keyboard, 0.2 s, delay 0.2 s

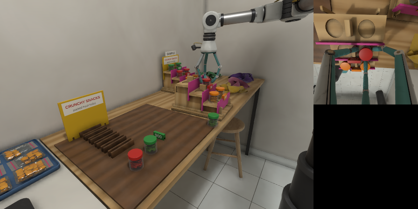R 259 219 891, -1 100 2, 91 0 41, 52, tips 0 -33 199, 28 16 199, -28 16 199. Base. Camera 370, -2 36 93, 100 6 0

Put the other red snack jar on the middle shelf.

> a5 r22 s8 z8 thumb 0 -4 1 index 3 2 1 middle -3 2 1
